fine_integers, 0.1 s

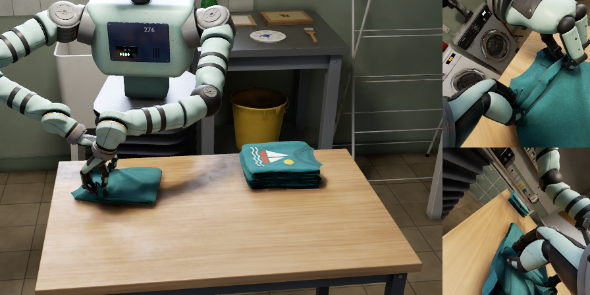R 388 -57 30, 9 26 -96, 6 96 26, 4, tips 13 33 103, 18 49 105, 3 50 105. L 509 -51 29, 0 26 -96, 0 96 26, 3, tips 14 -34 103, 18 -49 104, 3 -49 104. Base. Camera 2002 331 941, -89 -3 -46, -5 100 2
38760,-5693,2991,1140,30349,3997,401,1281,3272,10330,1804,4900,10501,295,4966,10450,50940,-5131,2946,-36,-31110,-4182,253,1359,-3375,10252,1759,-4887,10432,303,-4889,10396,0,0,0

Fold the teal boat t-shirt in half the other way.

38852,-5728,3035,1125,30324,3899,0,1381,4472,9930,1727,3949,10138,326,4593,10262,50996,-5149,2974,-44,-31098,-4003,0,1441,-4396,9831,1717,-4119,10140,326,-4581,10262,0,0,0
